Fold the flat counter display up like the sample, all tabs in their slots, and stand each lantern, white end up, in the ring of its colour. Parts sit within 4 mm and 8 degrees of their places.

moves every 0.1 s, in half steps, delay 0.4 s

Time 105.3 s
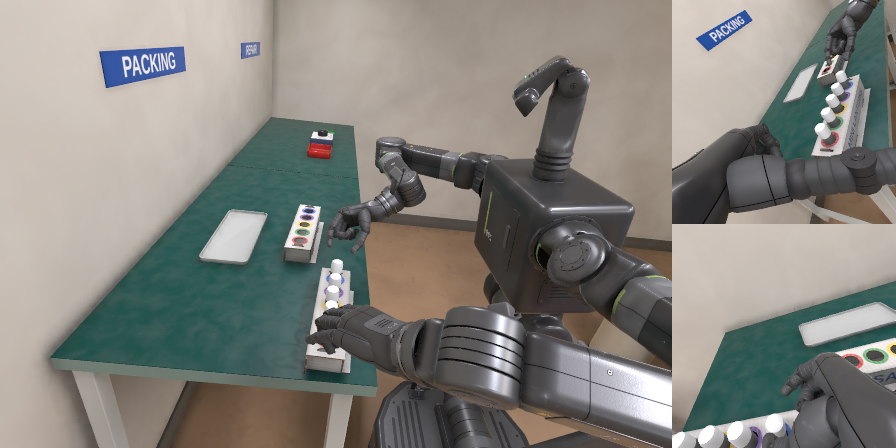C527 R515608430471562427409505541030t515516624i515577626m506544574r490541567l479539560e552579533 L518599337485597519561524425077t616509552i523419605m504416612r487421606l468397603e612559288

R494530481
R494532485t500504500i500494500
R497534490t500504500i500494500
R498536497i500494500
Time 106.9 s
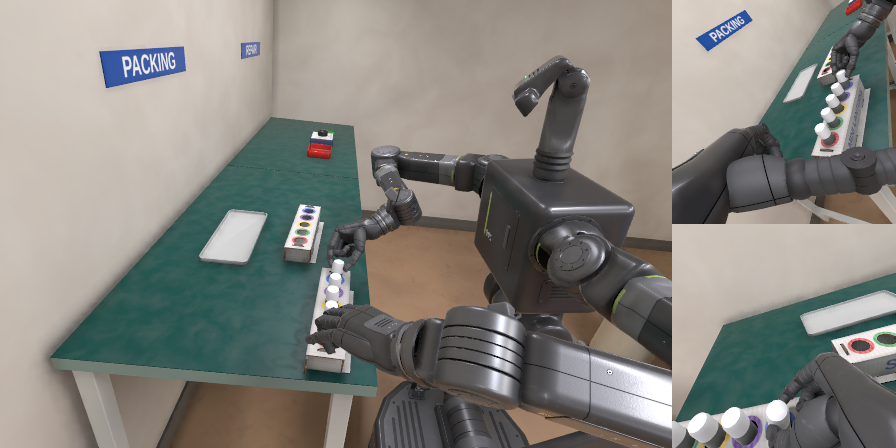C527 R513618426471564429409504541013t515526624i515562625m507544571r490541564l479539558e549585528 L518599337485597519561524425077t616509552i523419605m504416612r487421606l468397603e612559288

Rm500500497r500501497l500500498
hold
Rm500500497l500501498
Rt500509498i501492498m500500499l500501500
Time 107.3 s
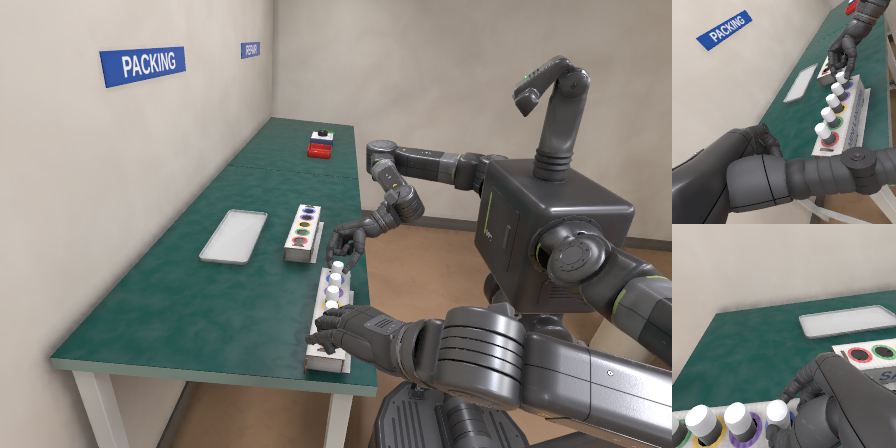C527 R513618424473575440409501541013t515526624i515562625m507544568r490541560l479540555e543579520 L518599337485597519561524425077t616509552i523419605m504416612r487421606l468397603e612559288

Rt501500500i500499500m500500501r500499501l500500501
Rt500499500i500501500
Rt500498500i500501500
Rt500498500i500502500
Rt500497500i500502500
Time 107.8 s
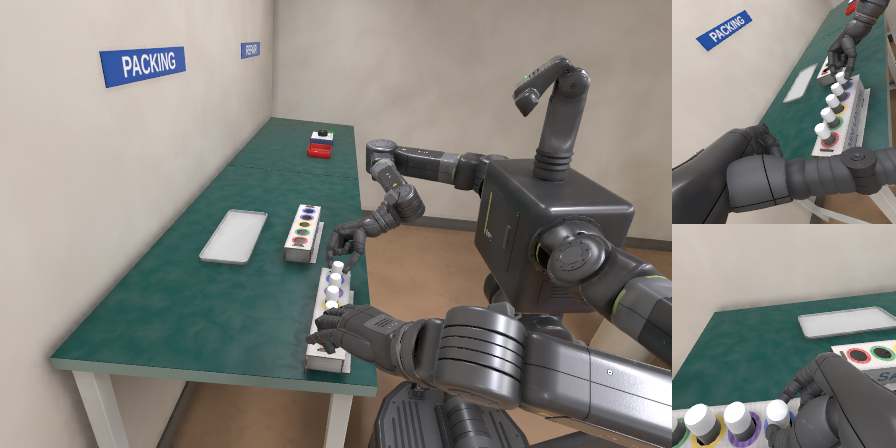C527 R513618424473577442409500542013t515526624i515563625m507544564r491541557l479540552e543579520 L518599337485597519561524425077t616509552i523419605m504416612r487421606l468397603e612559288

Rt500492500i500511500m500499503r500500502l500500502
Rt500490500i500513500m500498504l500500503
Rt500494500m499500506r499501504l500500503
Rt499498500i500505500m499500506r499500504l500500503
Rr500500504
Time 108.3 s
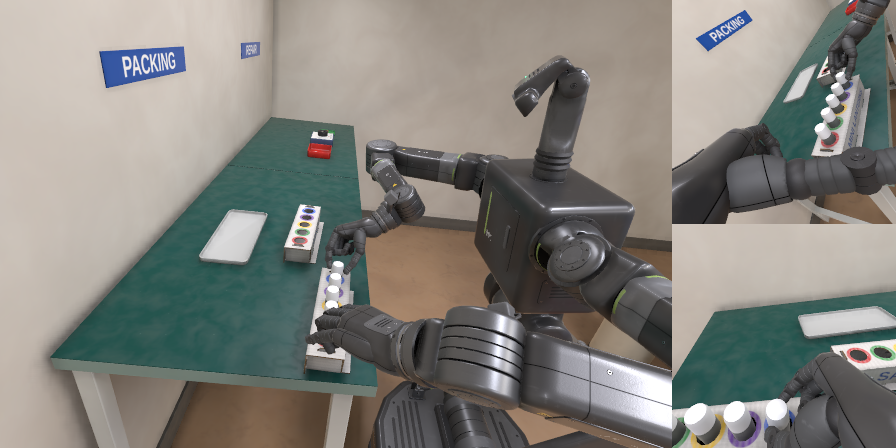C527 R513618424474577442409500542018t516523624i515566625m507544565r491540558l479540553e543579520 L518599337485597519561524425077t616509552i523419605m504416612r487421606l468397603e612559288

Rr500499503l500500502
Rr500500502
hold
Rl501500501
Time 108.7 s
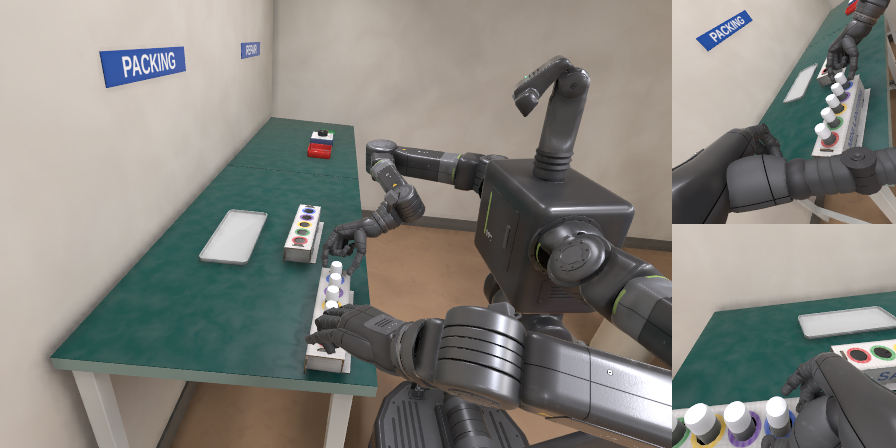C527 R513618424474577442409500542032t515514624i515578625m506543572r490541562l478540557e543579520 L518599337485597519561524425077t616509552i523419605m504416612r487421606l468397603e612559288

hold
R501486502l501499501
R501464502e497474499
R501444502e497460499
R501432502e498454501
R499430514502496499500e510454517
R493432533506492499500e524452539
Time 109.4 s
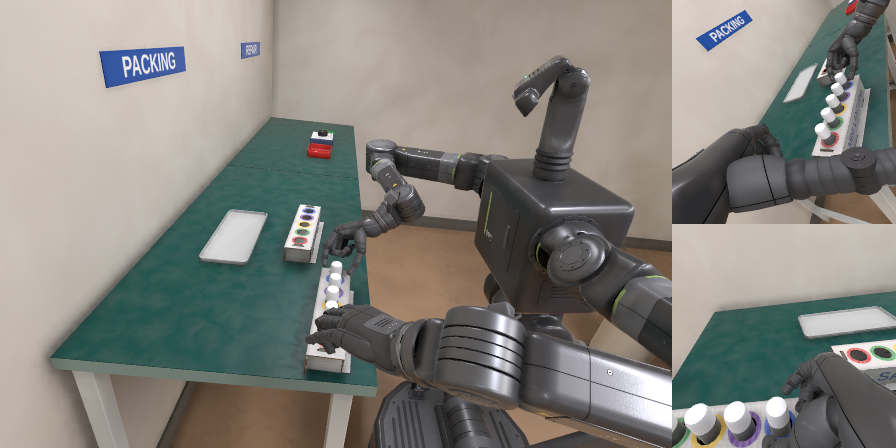C527 R513618424474577442409500542032t515515624i515579625m506543574r490540566l479539559e543579520 L518599337485597519561524425077t616509552i523419605m504416612r487421606l468397603e612559288

R486442561510486497500
R481454581513480495500
R480466587515478494500
R483474576513480495500
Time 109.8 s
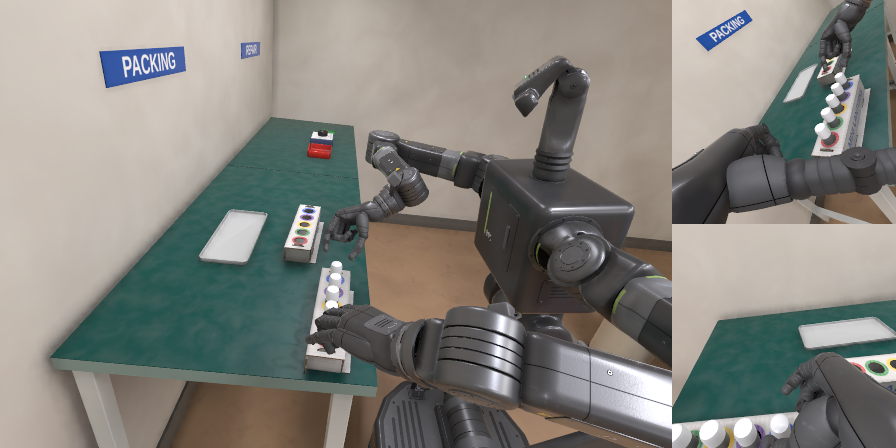C527 R513606425474577442409500541032t515515624i515579625m506543574r490540566l479539560e543570521 L518599337485597519561524425077t616509552i523419605m504416612r487421606l468397603e612559288

R488482552510486497500
R494490526
hold
hold
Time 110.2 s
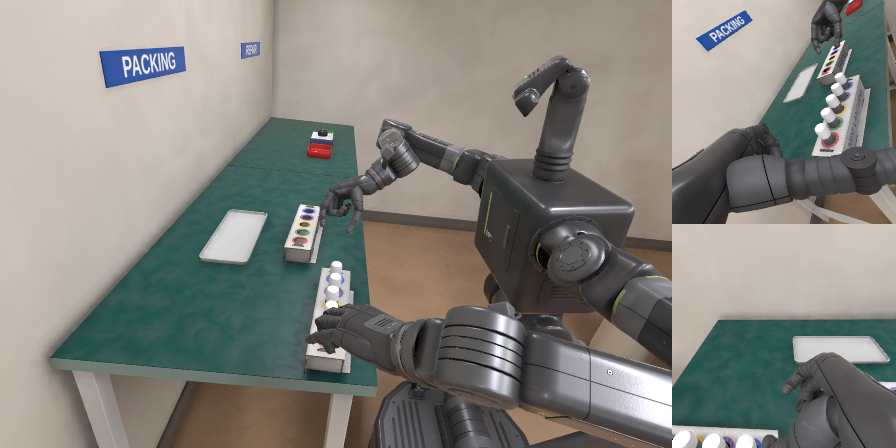C527 R510597439483582446405500530032t515515624i515579625m506543574r490540566l479539560e554564535 L518599337485597519561524425077t616509552i523419605m504416612r487421606l468397603e612559288

hold
hold
hold
hold
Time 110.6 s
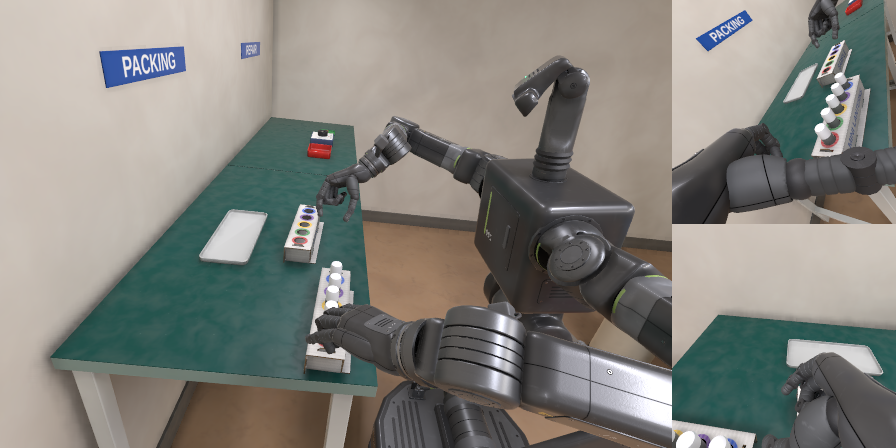C527 R508595445487585448403500524032t515515624i515579625m506543574r490540566l479539560e559564540 L518599337485597519561524425077t616509552i523419605m504416612r487421606l468397603e612559288

R501500502
hold
hold
hold
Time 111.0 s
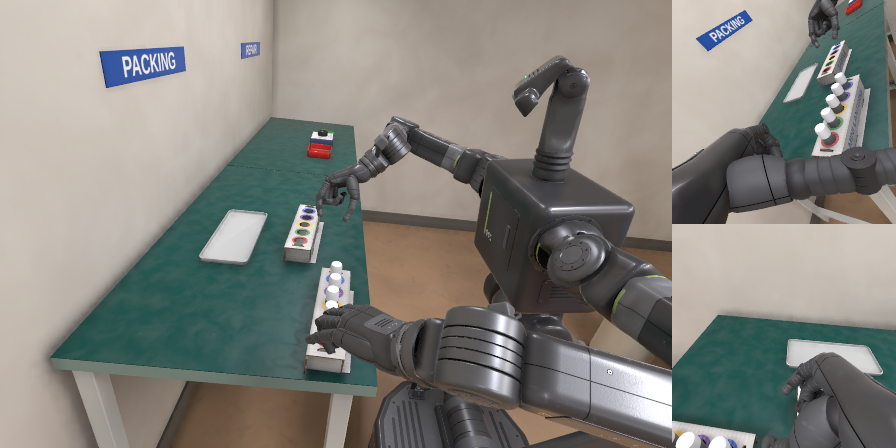C527 R508595445487585448403500524032t515515624i515579625m506543574r490540566l479539560e559564540 L518599337485597519561524425077t616509552i523419605m504416612r487421606l468397603e612559288

hold
hold
hold
hold
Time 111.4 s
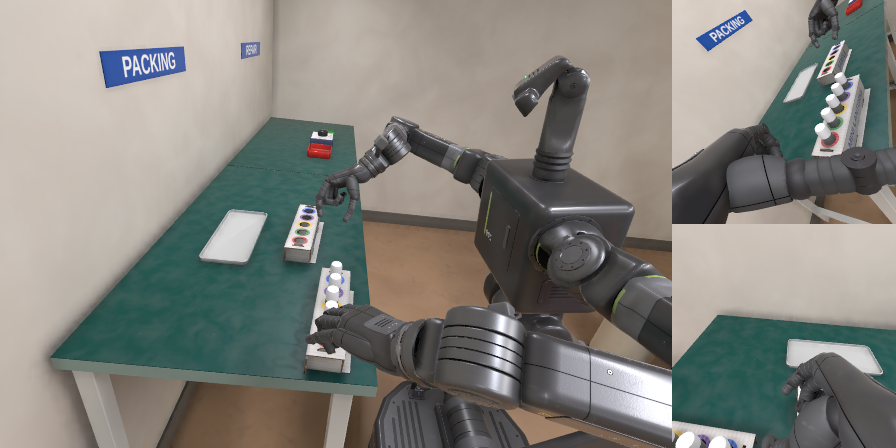C527 R508595445487585448403500524032t515515624i515579625m506543574r490540566l479539560e559564540 L518599337485597519561524425077t616509552i523419605m504416612r487421606l468397603e612559288

done
